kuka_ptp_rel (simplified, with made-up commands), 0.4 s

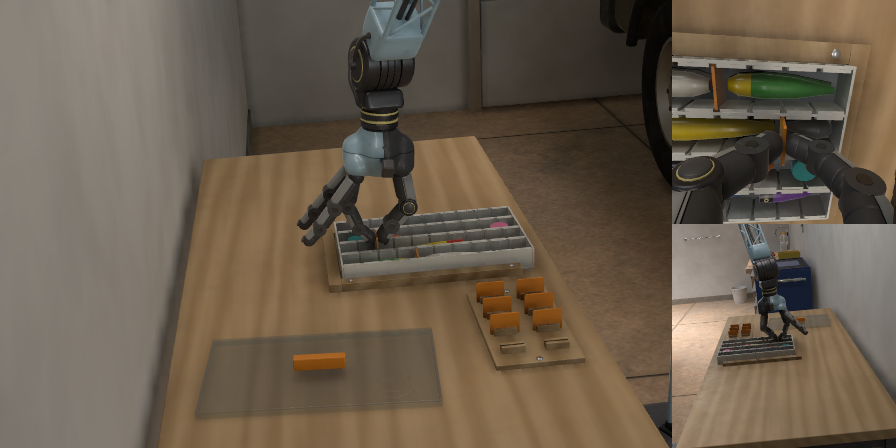R joints -16 75 -39 111 -79 -36 107, 608 -173 60, 8 -3 -100, 92 -38 9, 0, tips 0 -12 176, 30 110 169, 0 9 178, -30 115 165. Torso joints 815. Camera 1319 1208 723, -39 -84 -38, -89 45 -7

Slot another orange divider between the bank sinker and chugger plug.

PTP_REL {A1 0.37, A2 0.96, A3 0.59, A4 -0.76, A5 0.87, A6 0.30, A7 -0.48}
GRIP(0.3)
SET_thumb({thumb_x 0.0, thumb_y -4.3, thumb_z 1.3})
SET_index({index_x 0.0, index_y -3.2, index_z 3.0})
SET_middle({middle_x 0.0, middle_y 6.4, middle_z 2.3})
SET_ring({ring_x 0.0, ring_y -1.1, ring_z 0.7})
